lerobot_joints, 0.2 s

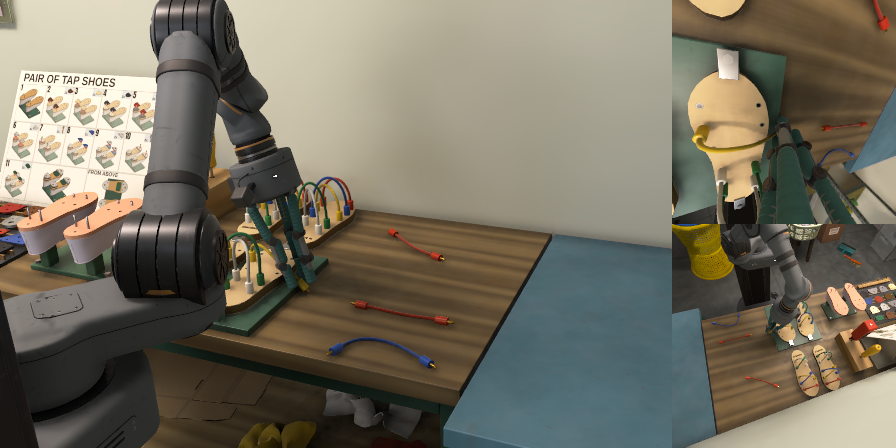R joints 39 -59 37 94 -38 70 -37, 544 -50 30, -4 -31 -95, 76 -63 17, 20. Torso joints 652. Base. Camera -460 -629 598, 82 42 -39, 43 -90 -6
{"j1.pos": 38.9, "j2.pos": -59.4, "j3.pos": 37.4, "j4.pos": 93.7, "j5.pos": -38.0, "j6.pos": 69.8, "j7.pos": -36.8, "grip.pos": 16, "t1.pos": 652.2, "forward.pos": 0.0, "left.pos": 0.0, "turn_left.pos": 0.0}

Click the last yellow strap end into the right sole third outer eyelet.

{"j1.pos": 39.1, "j2.pos": -59.5, "j3.pos": 37.6, "j4.pos": 93.9, "j5.pos": -38.1, "j6.pos": 69.4, "j7.pos": -36.6, "grip.pos": 0, "t1.pos": 652.0, "forward.pos": 0.0, "left.pos": 0.0, "turn_left.pos": 0.0}
